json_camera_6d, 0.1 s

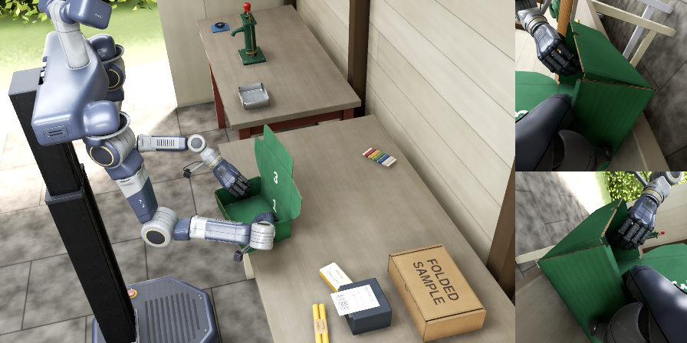R 45 208 1788, 47 41 78, -48 -62 62, 4, tips 16 38 123, 20 57 125, 4 58 125, -12 57 122, -28 58 109. L -55 76 1976, 64 51 58, -33 -50 80, 6, tips 16 -41 124, 20 -61 124, 4 -62 124, -12 -63 121, -27 -65 109. Base. Camera 1314, -8 -78 -62
{"right": {"position": [0.045, 0.208, 1.788], "rotation": [-0.737, 0.670, 0.092, -0.482, -0.616, 0.623], "gripper": 0.004, "thumb": [0.016, 0.038, 0.123], "index": [0.020, 0.057, 0.125], "middle": [0.004, 0.058, 0.125], "ring": [-0.012, 0.057, 0.122], "little": [-0.028, 0.058, 0.109]}, "left": {"position": [-0.055, 0.076, 1.976], "rotation": [-0.698, 0.700, 0.147, -0.328, -0.496, 0.804], "gripper": 0.006, "thumb": [0.016, -0.041, 0.124], "index": [0.020, -0.061, 0.124], "middle": [0.004, -0.062, 0.124], "ring": [-0.012, -0.063, 0.121], "little": [-0.027, -0.065, 0.109]}, "base": [0.000, 0.000, 0.000]}

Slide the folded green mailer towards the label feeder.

{"right": {"position": [0.046, 0.214, 1.791], "rotation": [-0.692, 0.707, 0.147, -0.491, -0.610, 0.622], "gripper": 0.000, "thumb": [0.017, 0.055, 0.117], "index": [0.020, 0.048, 0.122], "middle": [0.004, 0.054, 0.123], "ring": [-0.012, 0.053, 0.120], "little": [-0.026, 0.055, 0.108]}, "left": {"position": [-0.055, 0.081, 1.979], "rotation": [-0.693, 0.703, 0.158, -0.260, -0.448, 0.856], "gripper": 0.000, "thumb": [0.017, -0.061, 0.116], "index": [0.020, -0.058, 0.123], "middle": [0.004, -0.061, 0.124], "ring": [-0.012, -0.063, 0.121], "little": [-0.027, -0.064, 0.109]}, "base": [0.000, 0.000, 0.000]}
